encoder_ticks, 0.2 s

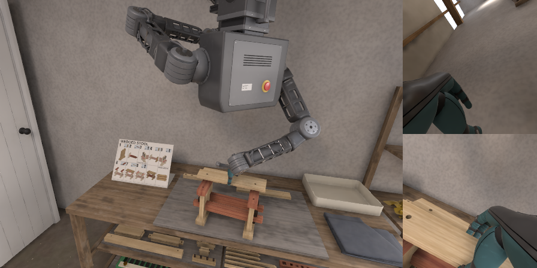R joints -40 11 -67 97 -77 -98 132, 36 -43 273, 25 -6 -97, 60 -77 20, 53, tips 15 13 124, 24 81 126, 6 81 125, -10 43 56. L joints 120 14 -95 110 -33 -27 84, 391 -264 987, 69 -72 0, 64 61 -47, 22, tips 16 -21 124, 15 -72 125, 7 -43 74, -10 -40 66. Torso joints 727. Base. Camera -629 605 842, 78 -53 -34, -55 -83 4
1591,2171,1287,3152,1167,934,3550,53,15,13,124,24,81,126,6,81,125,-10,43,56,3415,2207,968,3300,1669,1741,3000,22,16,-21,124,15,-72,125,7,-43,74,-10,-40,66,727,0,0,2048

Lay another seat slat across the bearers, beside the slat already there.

1595,2166,1290,3136,1171,940,3559,38,16,32,122,22,71,125,6,72,123,-10,42,56,3415,2207,968,3300,1668,1740,3000,22,16,-21,124,15,-72,125,7,-43,74,-10,-40,66,727,0,0,2048
